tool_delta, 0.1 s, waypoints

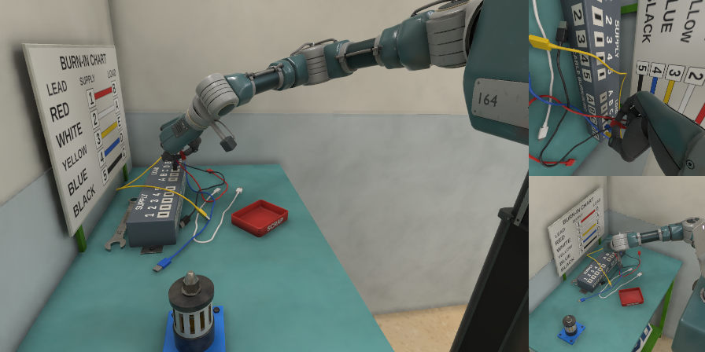R -205 264 744, -13 67 73, -87 28 -41, 2, tips 17 34 106, 18 57 109, 7 45 63, -10 43 56, -22 42 51. Base. Camera 1194, 2 39 92, 100 -4 0

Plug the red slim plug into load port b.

R501528510503491514499t502516491i504483489m500499501r500499500l501499501 B500500500
